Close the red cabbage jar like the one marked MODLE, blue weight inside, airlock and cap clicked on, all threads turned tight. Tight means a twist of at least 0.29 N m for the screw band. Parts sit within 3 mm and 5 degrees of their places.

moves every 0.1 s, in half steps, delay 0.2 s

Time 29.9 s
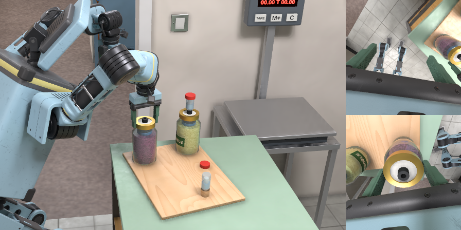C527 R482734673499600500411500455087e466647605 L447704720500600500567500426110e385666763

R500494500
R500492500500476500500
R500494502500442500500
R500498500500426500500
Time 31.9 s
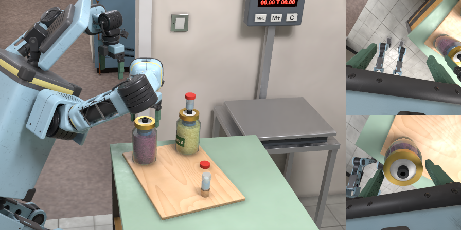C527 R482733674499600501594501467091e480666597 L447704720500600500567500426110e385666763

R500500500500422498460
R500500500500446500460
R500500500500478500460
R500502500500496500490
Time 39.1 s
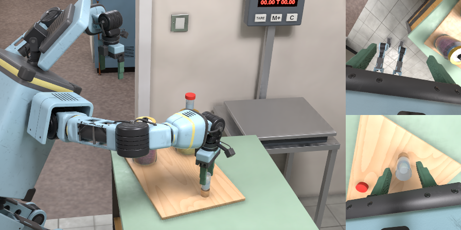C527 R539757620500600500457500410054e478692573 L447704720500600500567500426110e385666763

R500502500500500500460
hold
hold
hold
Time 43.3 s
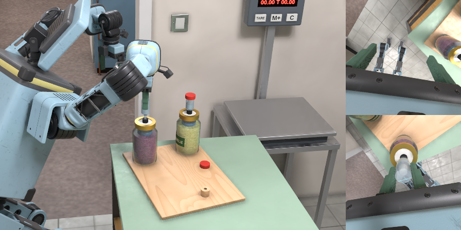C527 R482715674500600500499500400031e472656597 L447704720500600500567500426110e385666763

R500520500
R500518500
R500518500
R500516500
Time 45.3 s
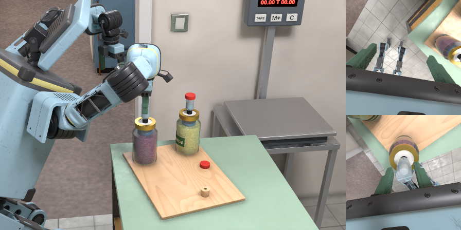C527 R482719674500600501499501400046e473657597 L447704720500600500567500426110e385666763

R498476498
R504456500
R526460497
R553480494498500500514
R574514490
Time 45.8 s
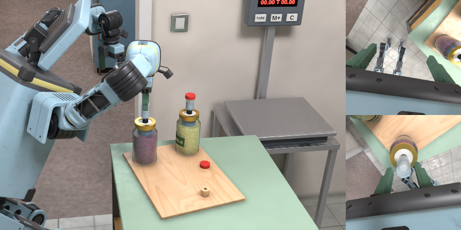C527 R482714673500600500499500400046e472655597 L447704720500600500567500426110e385666763

R584542489
R588554488
R588556488
R586556487
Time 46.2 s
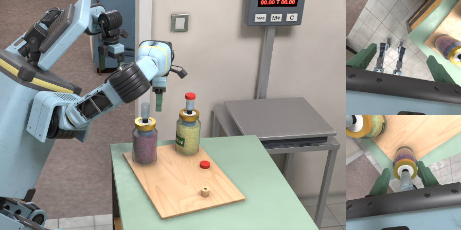C527 R497715672500600500499500400060e475659598 L447704720500600500567500426110e385666763

R586558489
R586560489
R582560489
R580564489
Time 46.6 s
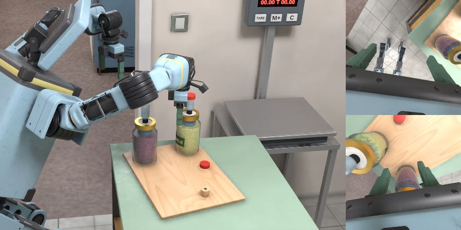C527 R516728669499600500499500400060e481666601 L447704720500600500567500426110e385666763

R576568490
R563576493498500498500
R549584495
R528586497
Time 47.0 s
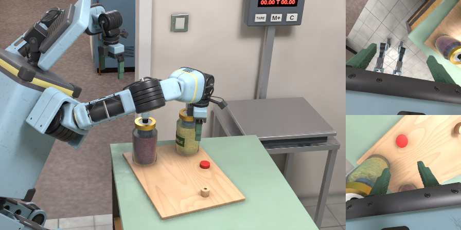C527 R534742667499600500499500400060e488673607 L447704720500600500567500426110e385666763

R510580499
R502562500
R500544500
R500522502
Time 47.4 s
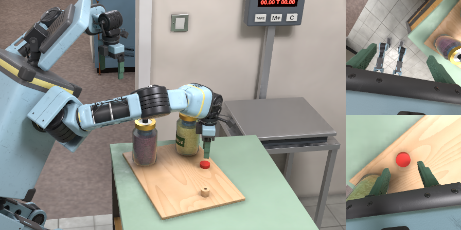C527 R541762666500600499498499400060e493682613 L447704720500600500567500426110e385666763

hold
hold
hold
hold
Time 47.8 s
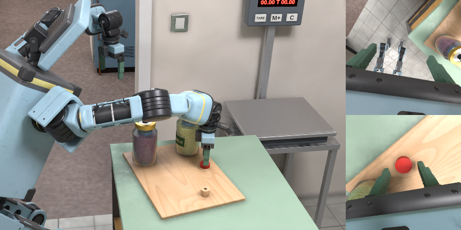C527 R541766666500600499498499400060e493683613 L447704720500600500567500426110e385666763

R498518498
R496534498
R498532498
R500520500500500500460
R500508500500500500460
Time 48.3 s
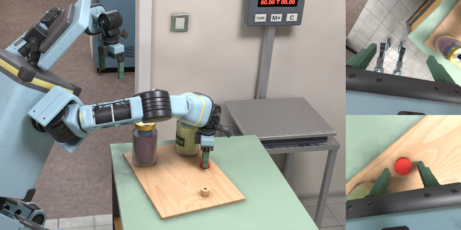C527 R541770666500600499498499400060e494685613 L447704720500600500567500426110e385666763

R500504500500500500460
R500502500500500498460
hold
hold
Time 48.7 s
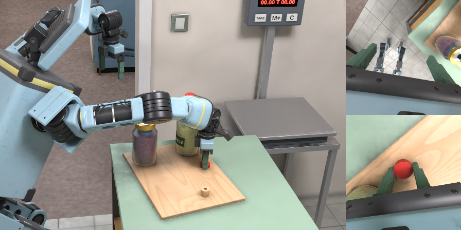C527 R541772666500600499498499400039e494686614 L447704720500600500567500426110e385666763

hold
hold
R500474500
R500442500
R500412500
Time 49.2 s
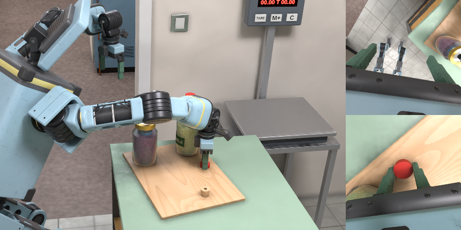C527 R541771666501600499498499400039e494685613 L447704720500600500567500426110e385666763

R496400500500500502500
R488394503
R475396505502500502500
R457404507
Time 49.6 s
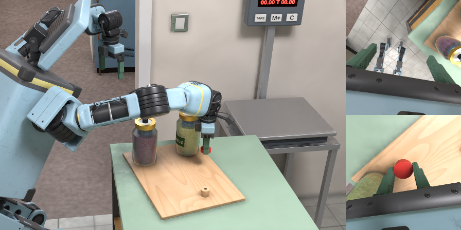C527 R539749666500600500499500400039e490677610 L447704720500600500567500426110e385666763

R441412508
R428420510
R422426512
R416434511
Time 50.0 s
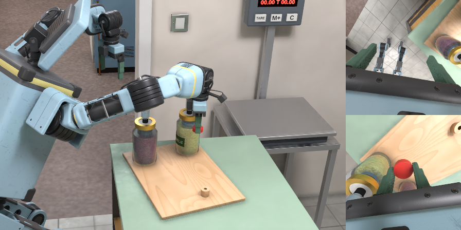C527 R529731667500600501499501400039e486670605 L447704720500600500567500426110e385666763

R412438512
R410440512
R408442514
R408444514502500502500
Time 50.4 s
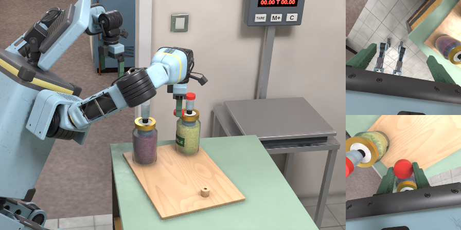C527 R511717670500600500499500400039e479663600 L447704720500600500567500426110e385666763

R410446514
R414456513
R424472512
R455504507
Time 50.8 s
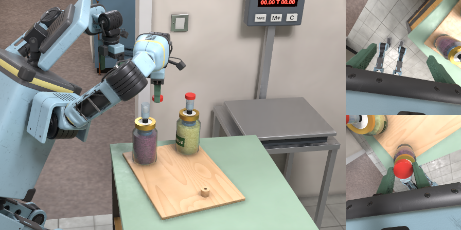C527 R491705672500600501499501400039e472656597 L447704720500600500567500426110e385666763

R483528504
R498524502
R500508500
hold
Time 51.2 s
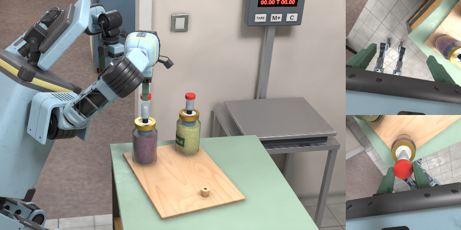C527 R482706673500600500499500400039e469653597 L447704720500600500567500426110e385666763

R500500500
hold
R500506500
R500510500
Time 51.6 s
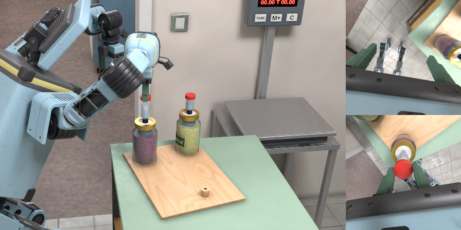C527 R482707673500600500499500400039e470653597 L447704720500600500567500426110e385666763

R500512500
R498510500
R498510500
R500512500
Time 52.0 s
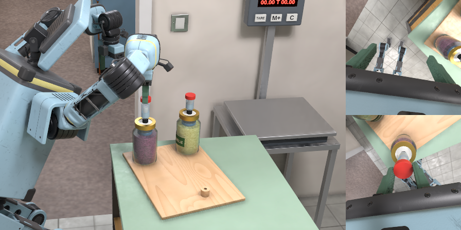C527 R482709673500600501499501400039e470654597 L447704720500600500567500426110e385666763

R500512500
R500512500
R500510500
R500510500
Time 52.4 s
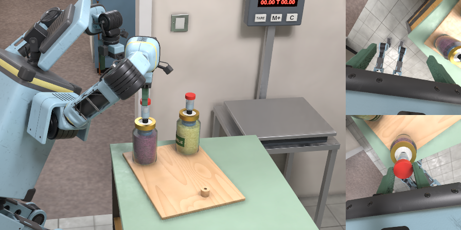C527 R482711673499600500499500400039e471654597 L447704720500600500567500426110e385666763

R500508500
hold
hold
R500504500
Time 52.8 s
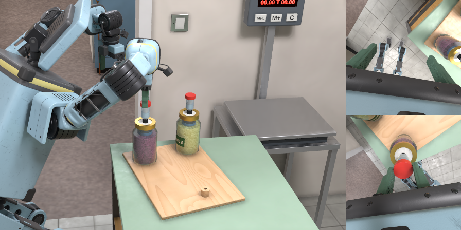C527 R482713673500600501499501400039e471655597 L447704720500600500567500426110e385666763

R500508500
R500510500
R500512500
R500516500
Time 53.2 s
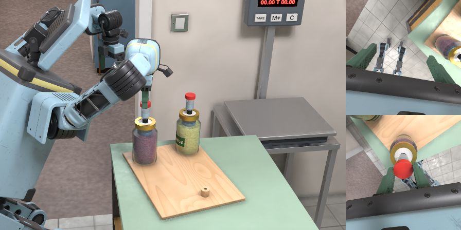C527 R482714673500600501499501400039e471655597 L447704720500600500567500426110e385666763

R500516500
R500518500
R500516500
R500510500
R500502500
R500498500
R500494500
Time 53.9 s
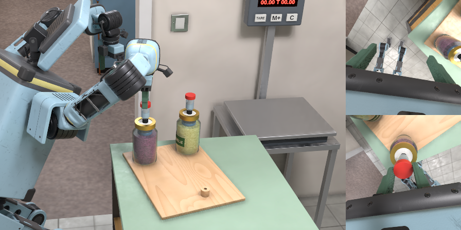C527 R482714673500600500499500400039e471655597 L447704720500600500567500426110e385666763

hold
hold
R500496500
R500498500500500500515
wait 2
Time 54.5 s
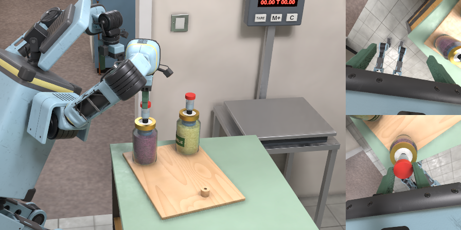C527 R482714673500600500499500400039e471655597 L447704720500600500567500426110e385666763

hold
R500498500
R498478500
R498452500500500500540
R494430495500500500540
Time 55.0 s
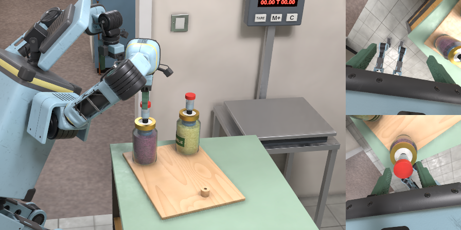C527 R482713673499600500499500400054e471654597 L447704720500600500567500426110e385666763

R483422488500502500540
R457438471500500500540e479494474
R435464455500500502540
R431482448500500502540
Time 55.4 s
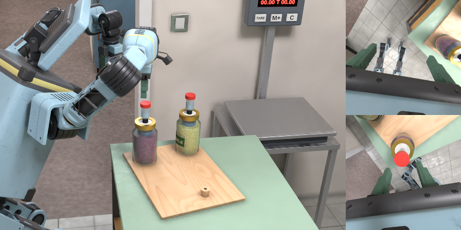C527 R479698671500600501498501400054e466651594 L447704720500600500567500426110e385666763

R439490455500500500540
R451494466500500500527
R464496476
R481500488
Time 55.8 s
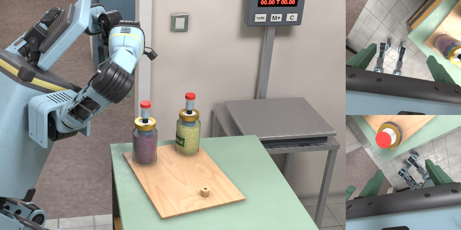C527 R466694662500600501499501400098e462653586 L447704719500600500567500426110e385666763

hold
R500500500
hold
hold
